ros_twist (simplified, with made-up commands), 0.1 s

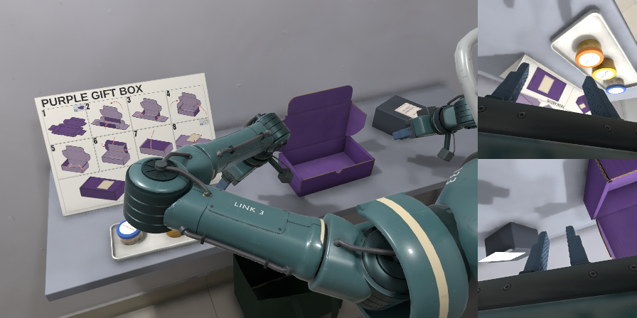R 497 -209 951, 69 14 -71, -5 99 14, 26. L 478 292 956, 42 27 -87, -52 86 1, 80. Base. Camera -182 501 1569, 74 -26 -62, -34 -94 -1

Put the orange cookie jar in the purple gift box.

right_twist: {linear: {x: 0.000, y: 0.000, z: 0.000}, angular: {x: 0.00, y: 0.00, z: 0.00}}
right_gripper: {position: 0.026}
left_twist: {linear: {x: -0.013, y: 0.177, z: -0.062}, angular: {x: -0.19, y: 0.22, z: 0.46}}
left_gripper: {position: 0.080}
cmd_vel: {linear: {x: 0.000, y: 0.000}, angular: {z: 0.00}}
